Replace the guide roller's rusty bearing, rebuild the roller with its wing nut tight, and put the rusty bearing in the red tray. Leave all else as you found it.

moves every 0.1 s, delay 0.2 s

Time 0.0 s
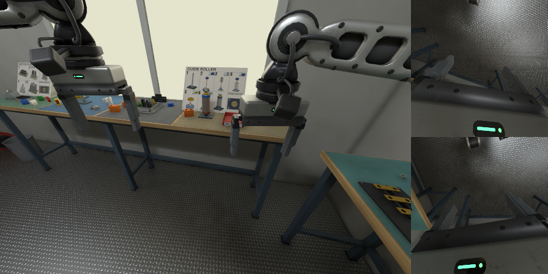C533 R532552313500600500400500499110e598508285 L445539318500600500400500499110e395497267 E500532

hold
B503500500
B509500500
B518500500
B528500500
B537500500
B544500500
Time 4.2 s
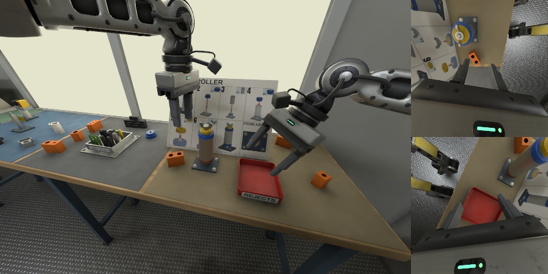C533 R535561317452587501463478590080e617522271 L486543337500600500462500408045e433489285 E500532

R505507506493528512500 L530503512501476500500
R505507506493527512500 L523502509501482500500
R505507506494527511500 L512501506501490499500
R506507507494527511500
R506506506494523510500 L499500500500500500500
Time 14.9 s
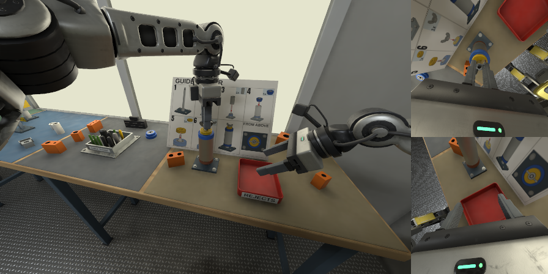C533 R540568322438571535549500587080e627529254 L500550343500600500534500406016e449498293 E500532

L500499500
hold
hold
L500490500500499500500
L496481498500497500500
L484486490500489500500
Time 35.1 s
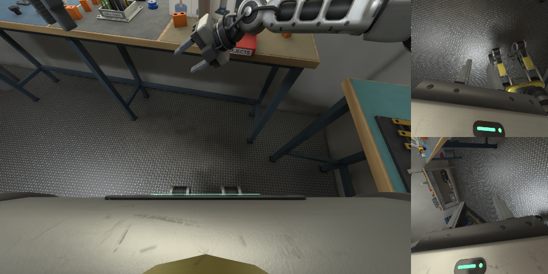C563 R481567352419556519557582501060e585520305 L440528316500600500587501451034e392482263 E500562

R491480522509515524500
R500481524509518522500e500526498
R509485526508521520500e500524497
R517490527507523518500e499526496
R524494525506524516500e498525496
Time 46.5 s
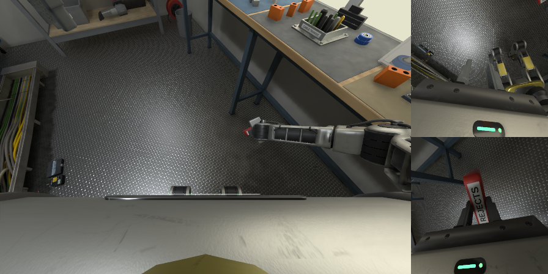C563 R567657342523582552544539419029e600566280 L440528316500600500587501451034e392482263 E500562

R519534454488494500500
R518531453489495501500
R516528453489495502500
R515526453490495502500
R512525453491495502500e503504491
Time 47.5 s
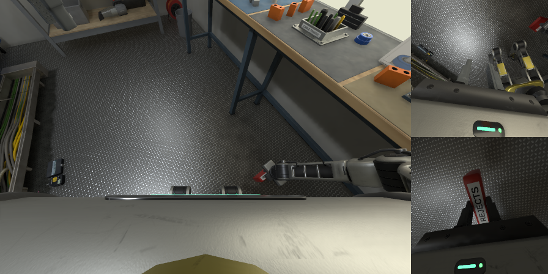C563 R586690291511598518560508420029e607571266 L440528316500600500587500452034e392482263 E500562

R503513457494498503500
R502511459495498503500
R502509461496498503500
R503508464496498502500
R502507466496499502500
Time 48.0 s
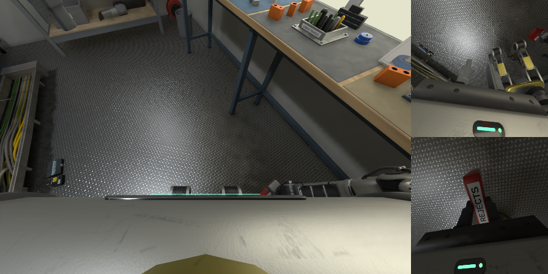C563 R588698267505600508563503423029e608575257 L440528316500600500587501452034e392482263 E500562

R500505469497499502500
R501504471497499501500
R501503475498500501500
R500502480498500501500
R501501488
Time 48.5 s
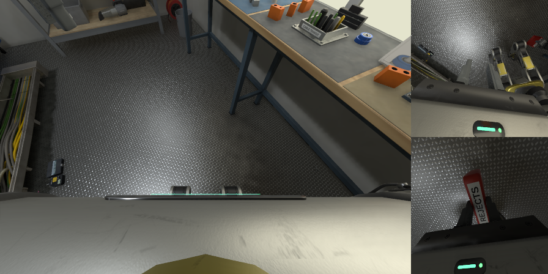C563 R590702249501600501565500424029e608577249 L440528316500600500587501451034e392482263 E500562

hold
hold
hold
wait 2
R500500499
hold
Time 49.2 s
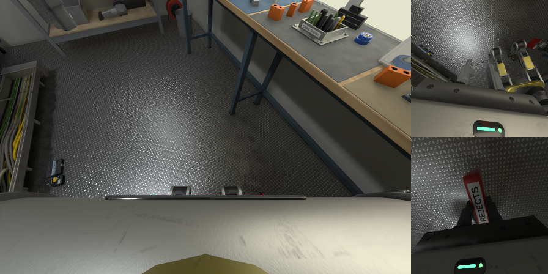C563 R590702244500600500565500424029e608578247 L440528316500600500587501451034e392482263 E500562

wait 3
R499500501
R498501504500502500500
R497503507500504500500
R496504509500505500500
R495504510500506500500e495505499
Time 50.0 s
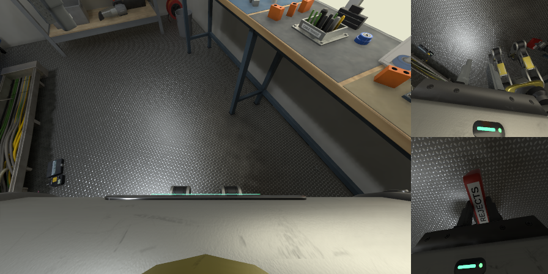C563 R589703244500600500564500423029e608578247 L440528316500600500587501451034e392482263 E500562

R495505512500509500500e495505496
R496505511500512500500e495506495
R497505511501513500500e495506494
R501504507500514500500e496505490
R504504503500515500500e498504487
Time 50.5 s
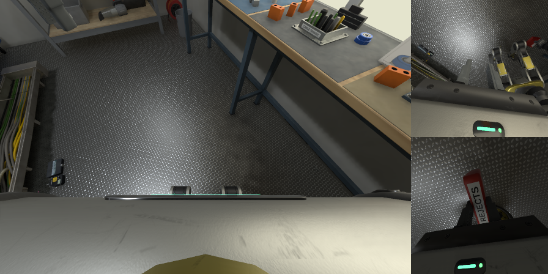C563 R587705250500600500552500415029e605581246 L440528316500600500587501451034e392482263 E500562

R507503498500516500500e499503484
R509501493500517500500e500501481
R511500487500517500500e501500478
R514500481501518500500e501499474
R516498475501519500500e502497471
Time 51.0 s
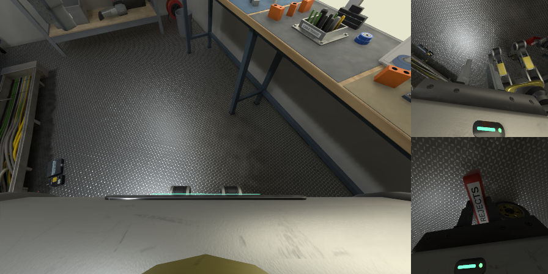C563 R589707250500600500525500403029e604582239 L440528316500600500587500452034e392482263 E500562

R516496468500520500500e502495468
R513496464500520500500e500494466
R509496462500519500500e496495465
R502497463500518500500e490497464
R496499465500518500500e484499465
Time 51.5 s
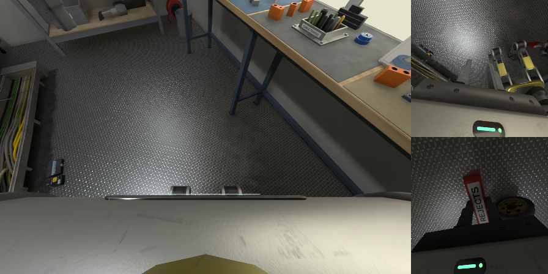C563 R597706236500600500488500401029e605580223 L440528316500600500587501452034e392482263 E500562

R491501468500515500500e479502467
R488502478500506499500e476503472
R488502492500494499500e477505480
R489502506500484500500e481506489
R491502515500479500500e485507495
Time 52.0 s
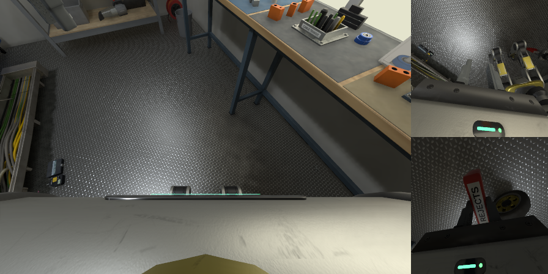C563 R595706218500600500462500407029e596580205 L440528316500600500587501451034e392482263 E500562

R492501518500477500500e487507498
R494499520500476500500e489506500
R495498521500476500500e490506501
R496498521500477500500e491506502
R497497521500478500500e492506502
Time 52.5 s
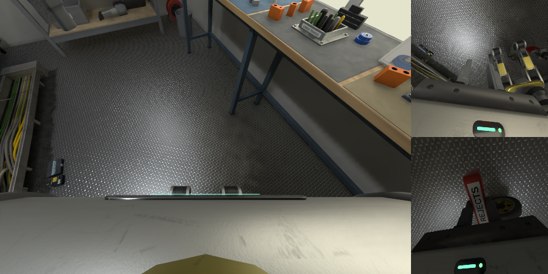C563 R590706225500600500499500400029e588583201 L440528316500600500587501452034e392482263 E500562

R497496522502479501500e494505502
R497496520501480501500e494504503
R498496518500482501500e496504504
R500496516500484501500e497503503
R502496514501486500500e499502502
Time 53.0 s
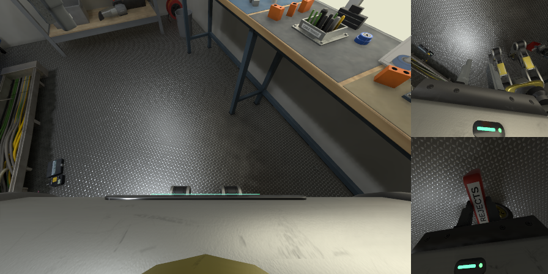C563 R589705235500600500540500408029e584586203 L440528316500600500587501451034e392482263 E500562

R502496511501488500500e499502502
R502496509500490500500e499502502
R501497507500493500500e499501502
R501498505500495500500e499501501
R501499503
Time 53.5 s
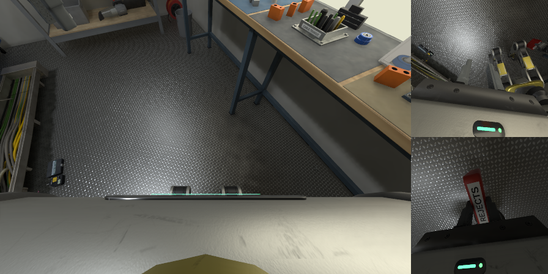C563 R590703242500600500562500421029e583587204 L440528316500600500587501452034e392482263 E500562

hold
hold
hold
B499500497
B499500491
B500500482
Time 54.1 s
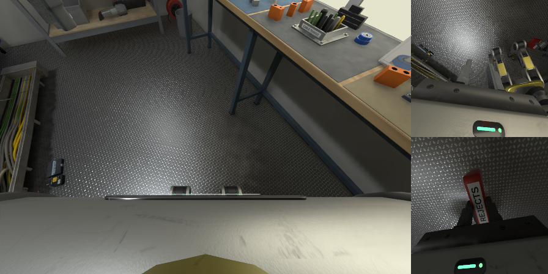C563 R590702244500600500565500424029e582587204 L440528316500600500587501452034e392482263 E500562

B501500473
R500500499 B500500465
L501500500 B500500457
B500500449
B500500442
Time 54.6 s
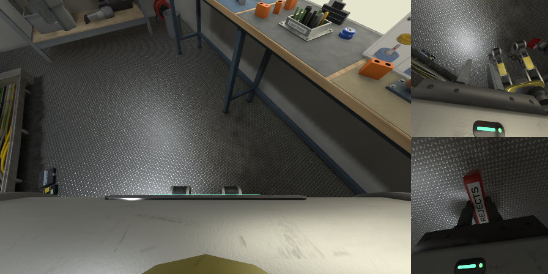C563 R590702244500600500565500424029e582587204 L440528316500600500587501451034e392482263 E500562

B500500436
B500500431
L500500501 B500500427
B500500424
R500499499 B500500421
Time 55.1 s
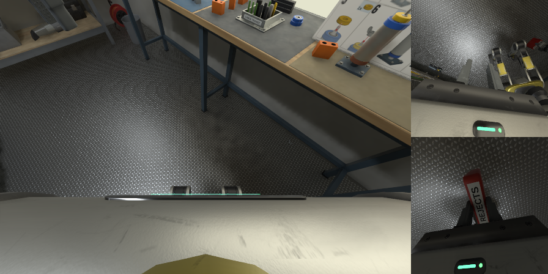C563 R590702244500600500565500424029e582587204 L440528316500600500587501451034e392482263 E500562

B500500419
L501500500 B500500419
B500500420
L500500500 B500500422
R500500500 B500500424
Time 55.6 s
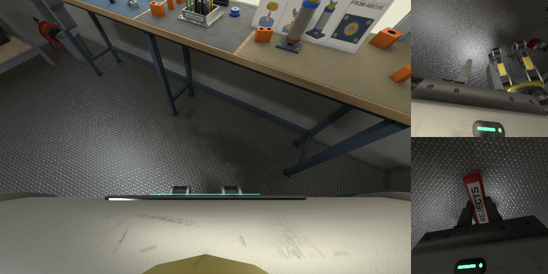C563 R590702243500600500565500424029e582587204 L441528316499600500587501451034e392482264 E500562

B500500427
B500500432
B500500437
B500500443
B500500450
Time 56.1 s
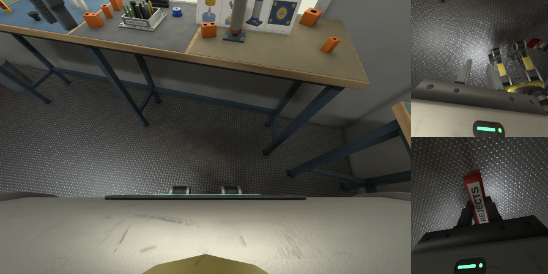C563 R590702243500600500565500424029e582587204 L441528317499600500587501452034e392482264 E500562

R500500501 L499500499 B500500458
B500500466
B500500475
B500500483
R500500501 L499500500 B500500492
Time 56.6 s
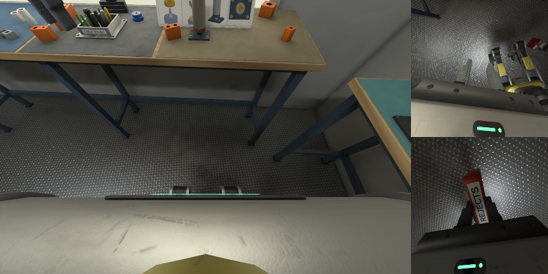C563 R590702244500600500565500424029e582587204 L440528316499600500587501452034e392482263 E500562

B504500498
B515500501
B529500501
B542500500
R500499500 B551500500
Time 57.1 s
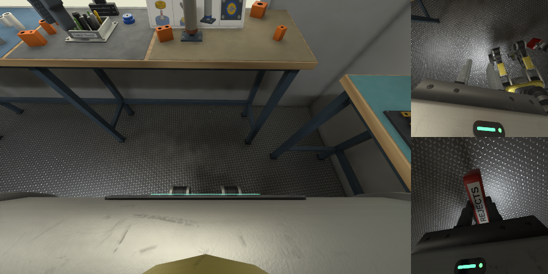C562 R590702244500600500565500424029e582587205 L440528316500600501587501451034e392482264 E500562

B557500500
B561500501
B562500501
R500500500 B558500501
B552500500
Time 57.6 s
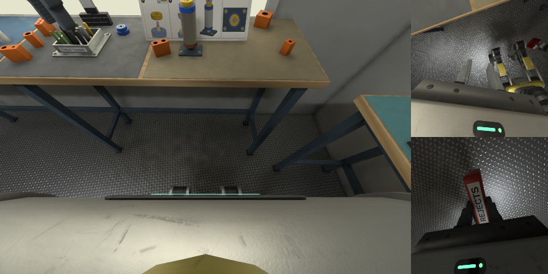C563 R590702244500600500565500424029e582587204 L440528316500600500587501452034e392482263 E500562

B543500500
B532500500
B519500500
B506500501
B499500507
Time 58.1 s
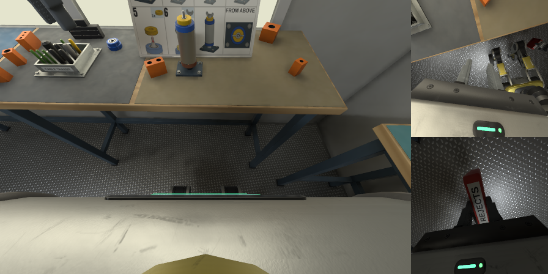C563 R590702244500600500565500424029e582587204 L440528316500600500587500452034e392482263 E500562

B498500516
B500500526
L499500500 B501500536
B501500545
R500500501 B500500553
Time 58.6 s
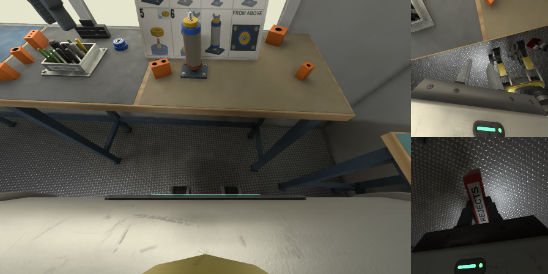C563 R590702244500600500565500424029e582587204 L440528316500600500587501452034e392482263 E500562

R500500501500499500500 B500500560
L500500499 B500500566
B500500571
B500500575
L499500500 B500500578
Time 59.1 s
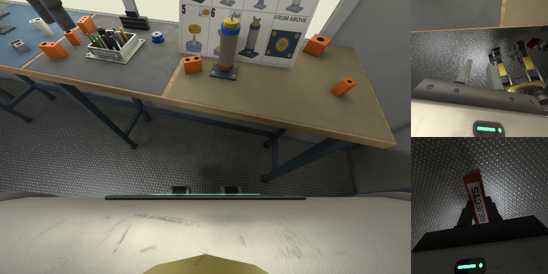C563 R590702244500600500566500425029e583587205 L440528316500600500587501451034e392482263 E500562

B500500579
B500500579
B500500578
B500500576
B500500572
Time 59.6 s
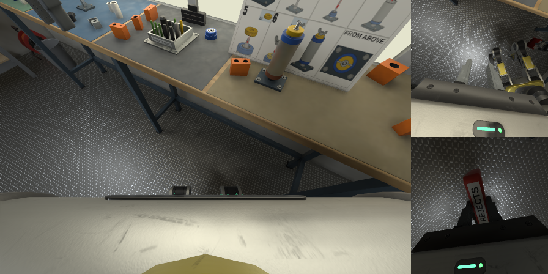C563 R590702244500600500566500425029e583587205 L440528316500600500587500451034e392482263 E500562

B500500566
L501500500 B500500560
B500500553
B500500545
B500500536
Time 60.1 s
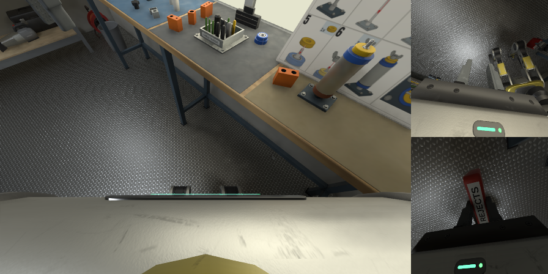C563 R590702244500600500566500425029e583587205 L440528316500600500587500452034e392482263 E500562

B500500527
B500500517
R500499499 L501500501 B500500508
hold
hold
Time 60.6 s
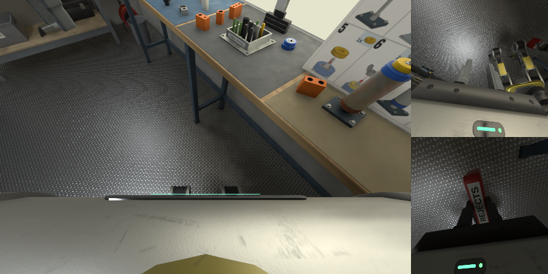C563 R590702244500600500566500425029e583587205 L440528316500600500587500451034e392482263 E500562

hold
R500500500
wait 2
R501500500
R505499499498497499500
R512499498496491496500
R520499498494486493500
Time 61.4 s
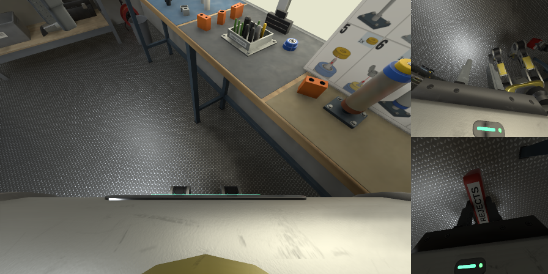C563 R590702244500600500566500425029e583587204 L440528316500600500587501452034e392482263 E500562

R525497498492482491500e506501508
R528495500492479490500e505501507
R529493503492478488500e504501507
R530491505493477486500e503501505
R529489509494476485500e500501503
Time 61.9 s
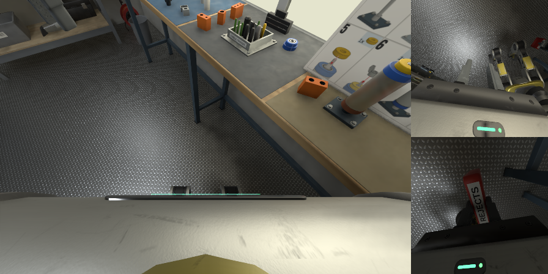C563 R601701243515598491583483447029e586587208 L440528316500600500587501451034e392482263 E500562

R528488512495476484500e498502501
R525487515497476484500e496502499
R523485516498476484500e494501496
R520484517499477484500e492501494
R517484519501478485500e492501494
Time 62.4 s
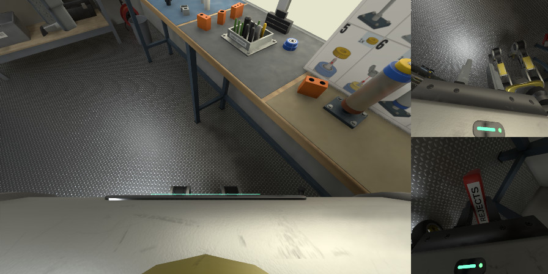C563 R616695249546589495588454490029e586588209 L440528316500600500587501452034e392482263 E500562

R514484520502479486500e493500494
R511484519503481487500e494499494
R508485518504482488500e495499494
R506486518504484490500e496499495
R504488516503486492500e498499496
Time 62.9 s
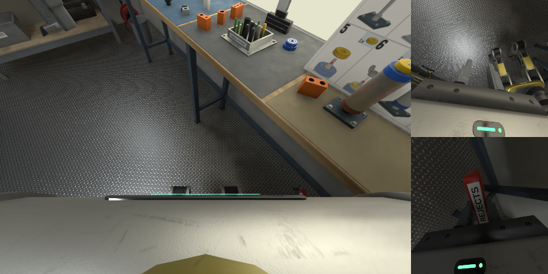C563 R625687259566573520570431521029e582588206 L440528316500600500587501451034e392482263 E500562

R502489514503488493500e499499497
R501491511503490494500e500499498
R501493509503492495500e500499499
R501494507502494496500e501500499
R500496505501497498500e501500499
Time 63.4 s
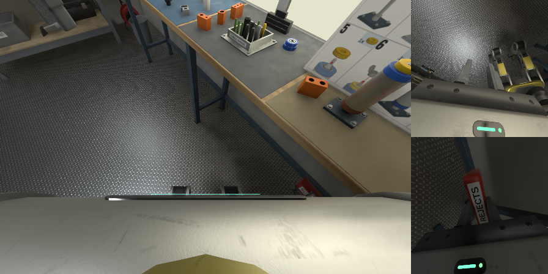C563 R627681267568561541552421532029e581588204 L440528316500600500587501451034e392482263 E500562

R500498503501498499500
hold
hold
hold
R499501500 L500501500
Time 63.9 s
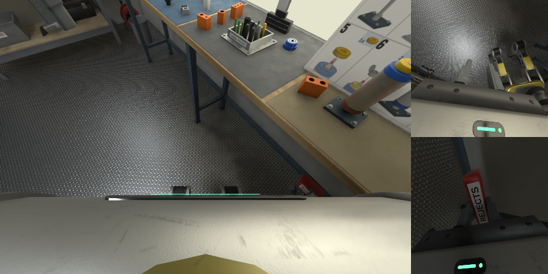C563 R627679270567557547547418533029e582587204 L440528316500600500587501452034e392482263 E500562

R500504500e498504500 L500504500e500504500
R500509500e498510499 L500510500e500509500
R500514500e500514499 L500514500e500515500
R500517500e500518499 L500518500e500519500
R500521500e500521501 L500522500e500521500
R500525500e499523504 L500526500e499522500
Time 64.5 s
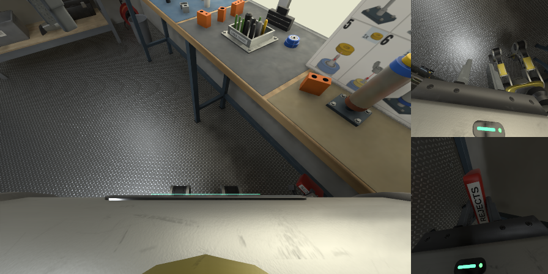C563 R627679270567557547547418533029e582588204 L440528316500600500587501451034e392482263 E500562

R500524500e500522504 L500524500e499522500
R500521500e500521501 L500521500e499521500
R500520500e500520499 L500520500e500520500
R500520500e500520499 L500520500e500521500
R500520500e500521500 L500520500e500521500
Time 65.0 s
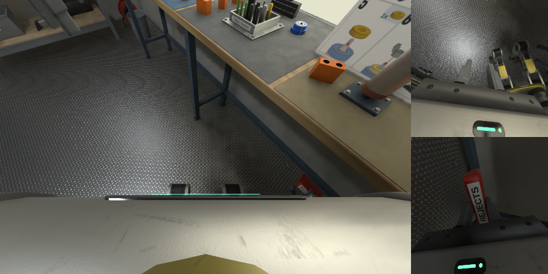C563 R627680270567557547547418533029e581588206 L440530316500600500587501451034e392482264 E500562

R500521500e500521500 L500521500e500521500
R500522500e500521501 L500522500e500521500
R500520500e500520500 L500520500e500520500
R500518500e500519498 L500519500e500520500
R500519500e500520499 L500520500e500520500
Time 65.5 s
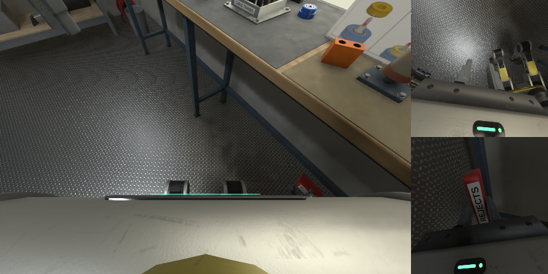C563 R627681270567557547547418533029e581588206 L440530316500600500587501451034e392482264 E500562

R500521500e500521500 L500521500e500521500
R500521500e500521500 L500521500e500521500
R500521500e500521500 L500521500e500521500
R500520500e500520499 L500521500e500521500
R500519500e500520499 L500520500e500521500
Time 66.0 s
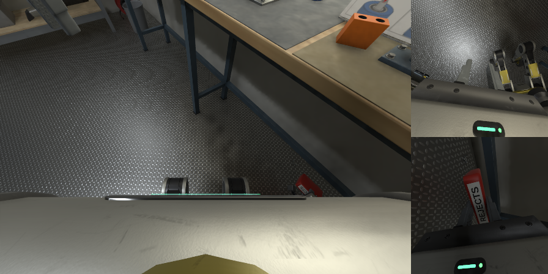C563 R627681270567557547547418533029e581588206 L440530316500600500587501451034e392482264 E500562

R500519500e500520499 L499520500e500520500
R500520500e500520499 L499520500e500520499
R500521500e499521500 L500521500e500521500
R500520500e499521500 L500520500e500521500
R499519500e500520499 L500519500e500520500
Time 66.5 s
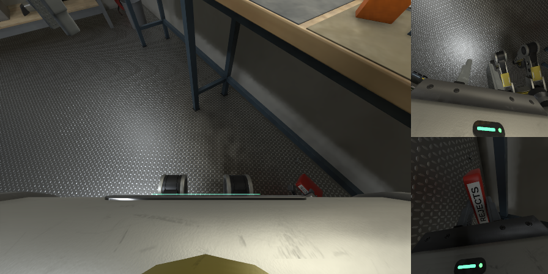C563 R627680270567557547547418533029e581588205 L440530316500600500587501452034e392482263 E500562

R500516500e501518496 L500516500e501519499
R500511500e501514495 L500511500e501515499
R500506500e500508497 L500506500e501508500
hold
hold
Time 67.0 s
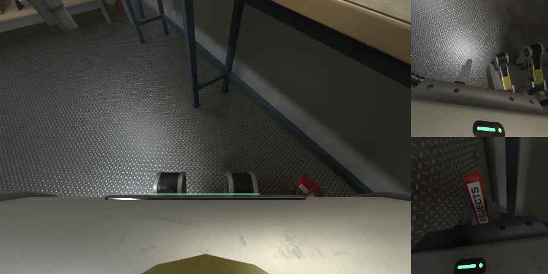C563 R627679270567557547547418533029e582587204 L440528316500600500587500452034e392482263 E500562

R500500500
B507500500
B521500500
B537500500
B548500500
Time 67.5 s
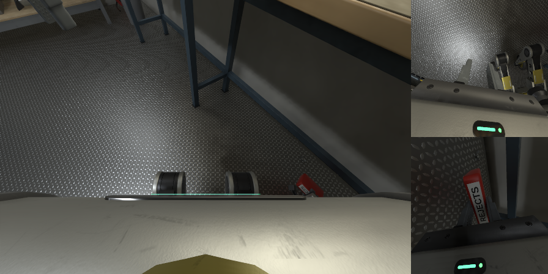C562 R627679270567557547547418533029e582587203 L440528316500600501587501451034e392482262 E500562

B552500499
B549500499
B540500500
B526500500
hold
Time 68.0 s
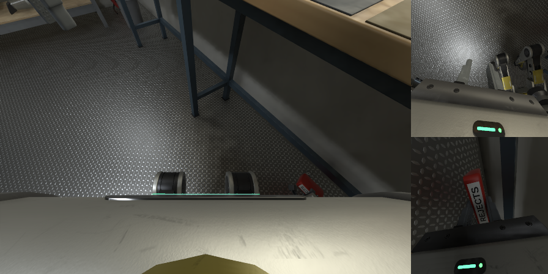C563 R627679270567557547547418533029e582587202 L440528316500600500587500452034e392482261 E500562

hold
hold
hold
hold
R501500501
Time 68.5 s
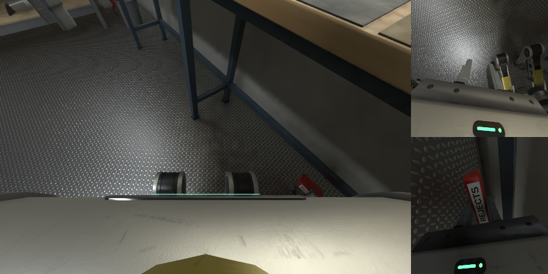C563 R627679270567557547547418533029e581587204 L440528316500600500587501451034e392482263 E500562

R504502504500501501500
R508505509499501501500
R510506511499501501500
R510506511499502502500
R510506511499502502500
R510506511499501502500
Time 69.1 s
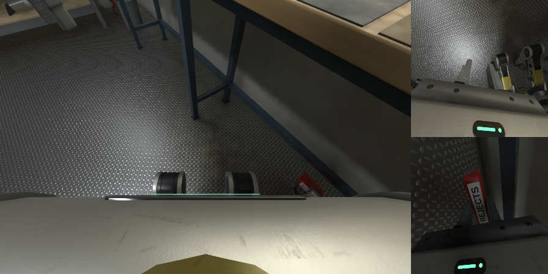C563 R630681273567559546548419533029e582589208 L440528316500600500587501451034e392482263 E500562

R511507511499501502500
R511507511498502502500
R510506511498502502500
R510506510499502502500
R510506510
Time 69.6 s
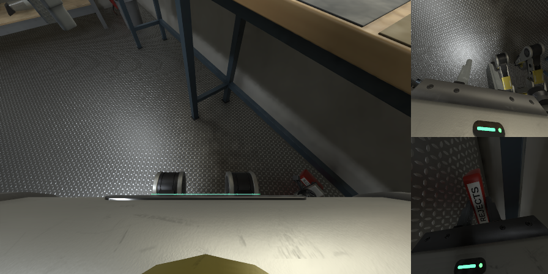C563 R635685279565563542553422534029e584591217 L440528316500600500587501452034e392482263 E500562

R508505510499501501500
R505503506
hold
hold
hold
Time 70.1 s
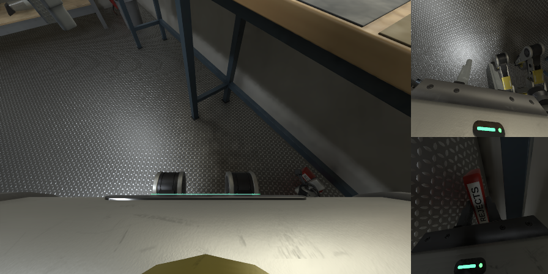C563 R640687284565565539556424534029e586593225 L440528316500600500587501452034e392482263 E500562

R504500502500500500500
R507500505500500501500
R508500506
R508501505499500501500
R508500506
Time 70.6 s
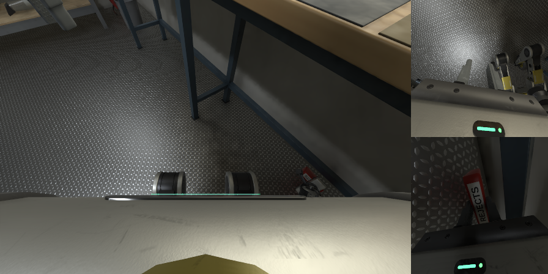C563 R641688285564566539556425534029e586593227 L440528316500600500587501452034e392482263 E500562

R508500506
R508500505500500501500
R508500505
hold
R501500501499500500500
